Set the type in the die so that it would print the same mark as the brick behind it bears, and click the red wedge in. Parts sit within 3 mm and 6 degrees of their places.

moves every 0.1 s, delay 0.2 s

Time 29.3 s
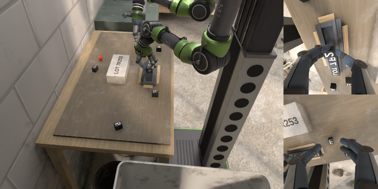C544 R495668543500600500522500598048t500467645i512532647m488532647e575617520 L510686491521598497409520537019t500519645i512490644m488476647e563617416

Li500501500m500515495
hold
hold
hold
L500501501
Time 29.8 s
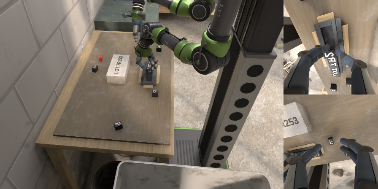C544 R495668543500600500522500598048t500467645i512532647m488532647e575617520 L510687491521598498410520537019t500519645i512490644m488477647e563617416

L500502502
L500504503
L501504503
L500503502500500502500
L500502501500500504500
L501502500501500508500
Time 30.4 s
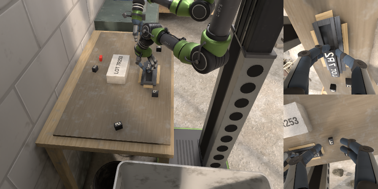C544 R495668543500600500522500598048t500467645i512532647m488532647e575617520 L510688493521598498409520537019t500519645i512490644m488477647e563617417

L503503500501500511500
L504504500501500512500
L504504501501500511500i500501500m500517495
L503504501
L502504501501500504500
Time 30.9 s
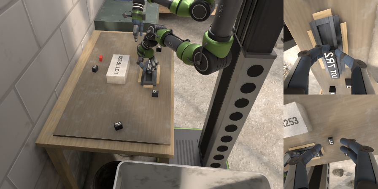C544 R495668543500600500522500598048t500467645i512532647m488532647e575617520 L510690493510599498408510537018t500518645i512490644m488476647e564617415

hold
hold
hold
Lt500494498m500513496
L501499500t500498499m500504499
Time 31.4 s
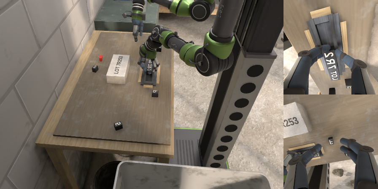C544 R495668543500600500522500598048t500467645i512532647m488532647e575617520 L511691493504600499407504537018t500518645i512490644m488476647e565617413

Lt500501500i500499500m500499500
L501497499t500502500i500498500m500498500
L500486497t500503500i500496500m500497500
L498474491499498501500t500504500i500495500m500496500
L491469472498496501500t500512500i500482501m500489499
L483472450496493500500i500482502m500493499
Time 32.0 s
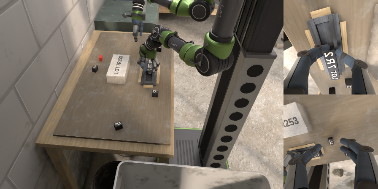C544 R495668543500600500522500598048t500467645i512532647m488532647e575617520 L511690493504600499407504537023t500521645i512489644m488473647e566617413

L477480433496490499500m500498500
L474486426495489499500i500493501m500502500
L474491425495488499500t500502501i500497501
L473493425495488500500
L474495426495487500500i500499500
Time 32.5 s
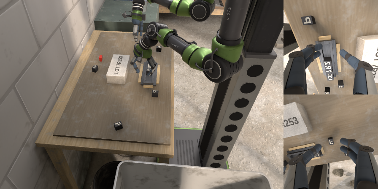C544 R495668543500600500522500598048t500467645i512532647m488532647e575617520 L504679474505600496404506527047t500532645i512470646m488466647e572617404

L473497426494487501500
L474499426494486501500
L473500426494486501500
L473501425494486501500
L473503425494487501500
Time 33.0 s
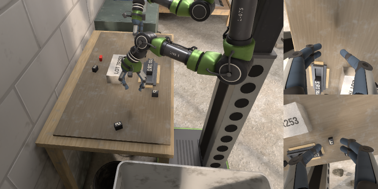C544 R495668543500600500522500598048t500467645i512532647m488532647e575617520 L492677442507599490401508508049t500534646i512469646m488467647e581616403

L474505428494487501500
L476508433494489502500
L481513447495491502500
L487517464
L493515481498497501500
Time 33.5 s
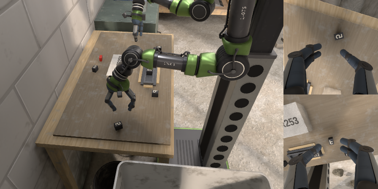C544 R495668543500600500522500598048t500467645i512532647m488532647e575617520 L481679411509598485401507488049t500534646i512468646m488467647e579616409

L498511492
hold
L501502500
hold
hold
